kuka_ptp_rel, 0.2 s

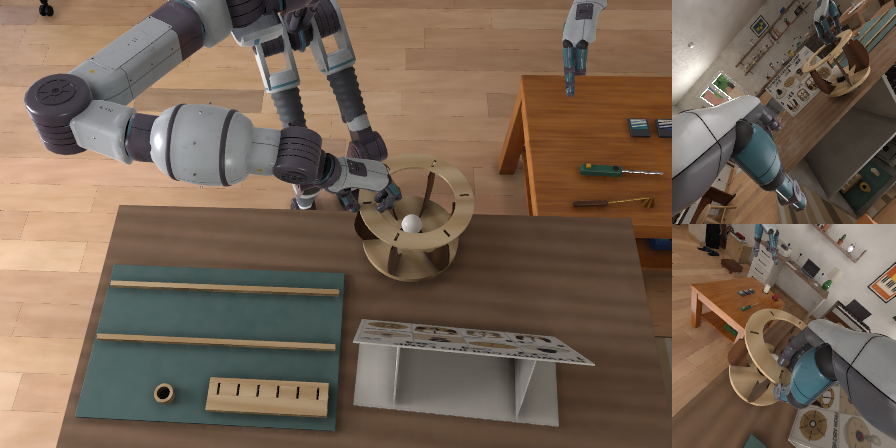R joints 138 62 -104 122 109 -48 -20, 607 -133 226, 3 5 -100, 28 96 5, 31, tips 21 34 153, 34 85 155, 9 85 154. L joints 113 113 -82 134 108 -33 -32, 501 435 235, 37 -7 -93, -70 63 -32, 83, tips 21 14 152, 22 -125 154, 8 -54 93. Torso joints 392. Base. Camera 1276 -447 1394, -48 17 -86, 40 91 -4

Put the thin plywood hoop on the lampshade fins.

R: PTP_REL {A1 -0.56, A2 0.25, A3 -0.06, A4 0.12, A5 0.05, A6 0.20, A7 -0.22}
R: GRIP(15.6)
L: PTP_REL {A1 -0.01, A2 -0.01, A3 0.02, A4 0.01, A5 -0.04, A6 0.00, A7 0.05}
L: GRIP(83.1)
